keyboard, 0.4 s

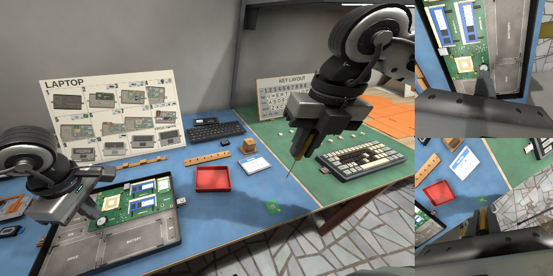R 204 228 238, 0 100 0, 99 0 -10, 16. L -272 367 167, 0 100 0, -5 0 -100, 0. Base. Head -17 39. Camera 423, 0 63 78, 100 0 0

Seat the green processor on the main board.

R> x16 B 9 0 -3.1
